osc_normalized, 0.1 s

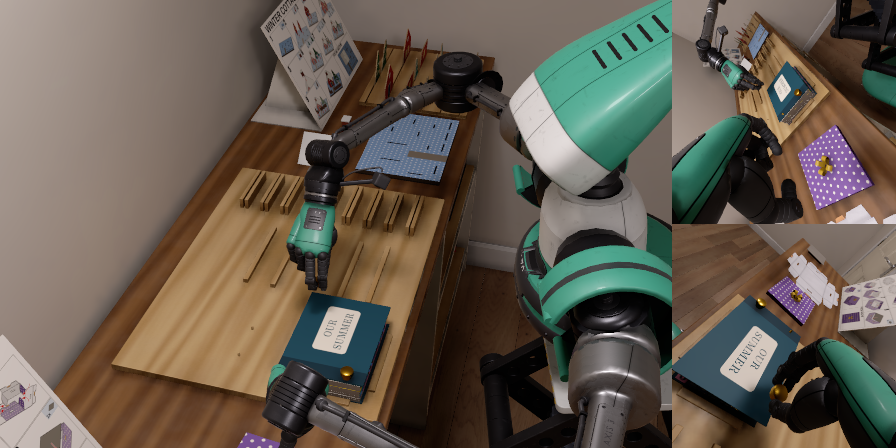R 453 -131 921, 0 -1 -100, 18 98 -1, 15, tips 15 32 125, 24 62 126, 7 61 125, -10 42 56, -22 42 51. L 454 299 1019, 29 -7 -96, 21 98 0, 18, tips 17 -23 107, 17 -70 108, 6 -44 74, -10 -40 66, -21 -39 59. Base. Camera 349 1049 1923, 5 -80 -60, -100 -7 0

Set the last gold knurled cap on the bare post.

[0.023, 0.103, 0.010, -0.008, 0.000, 0.095, 1.00, 0.000, 0.000, 0.000, 0.000, 0.000, 0.000, 0.000, 0.000, 0.000, 0.000, 0.000, 0.000, 0.000, 0.000, 0.000, 0.000, 0.000, 0.000, 0.000, 0.000, 0.000, 0.62, 0.000, 0.000, 0.000, 0.000, 0.000, 0.000, 0.000, 0.000, 0.000, 0.000, 0.000, 0.000, 0.000, 0.000, 0.000, 0.000, 0.000, 0.000]
